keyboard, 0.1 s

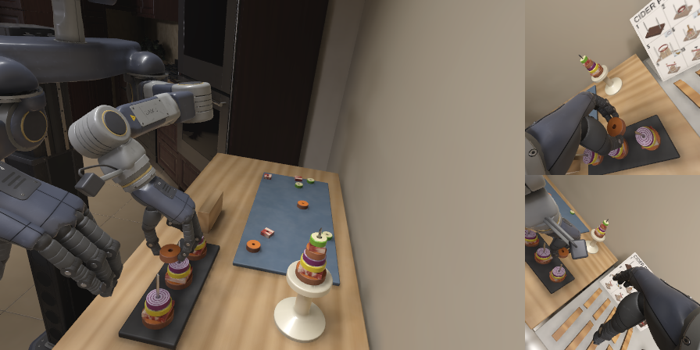R -199 269 268, 0 100 1, 98 0 17, 96, tips 15 -12 123, 21 106 124, 4 106 125, -13 107 122, -28 104 102. L -121 381 459, 0 100 1, -100 0 -1, 30, tips 15 -23 125, 24 -68 126, 6 -67 126, -10 -43 56, -22 -42 51. Base. Camera 542, 5 42 91, 99 -12 0

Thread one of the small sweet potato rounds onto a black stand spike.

L> a5 f4 s6 x15
